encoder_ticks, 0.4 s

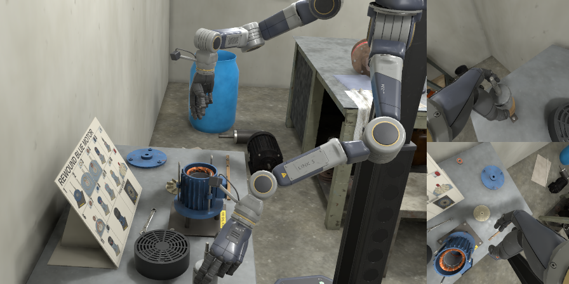R joints 31 59 -77 81 55 -97 128, 508 -107 290, -5 56 -82, 12 -82 -57, 43, tips 15 18 125, 24 75 125, 6 76 125, -10 40 66, -22 39 60. L joints 62 45 -87 52 10 -36 96, 580 462 130, 35 -17 -92, -45 -89 0, 73, tips 15 -3 124, 24 -91 125, 7 -91 125, -10 -40 66, -21 -39 60. Torso joints 818. Base. Camera 777 1362 898, -19 -88 -43, -98 19 5
2397,2723,1169,2975,2668,949,3504,43,15,18,125,24,75,125,6,76,125,-10,40,66,-22,39,60,2753,2563,1053,2643,2164,1642,3140,73,15,-3,124,24,-91,125,7,-91,125,-10,-40,66,-21,-39,60,818,0,0,2048

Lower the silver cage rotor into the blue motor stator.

2396,2723,1169,2975,2668,950,3504,43,15,18,124,24,76,125,6,76,125,-10,41,65,-21,39,59,2747,2564,1055,2635,2165,1646,3141,57,15,-13,124,24,-82,125,7,-83,125,-10,-40,66,-21,-39,60,818,0,0,2048
